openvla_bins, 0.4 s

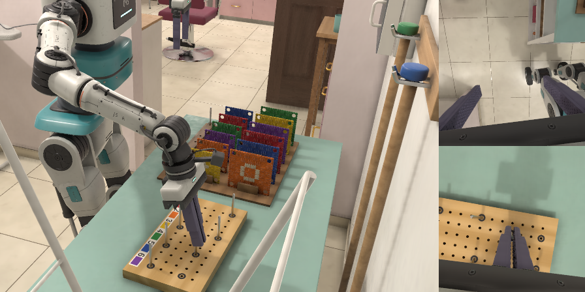R -46 207 1084, 19 90 40, -33 44 -84, 5. L -149 -408 1885, -6 88 48, -17 46 -87, 128. Base. Camera 775, 6 -88 -48

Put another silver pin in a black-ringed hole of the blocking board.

128 132 130 128 128 128 0 128 128 128 128 128 128 255 128 128 128
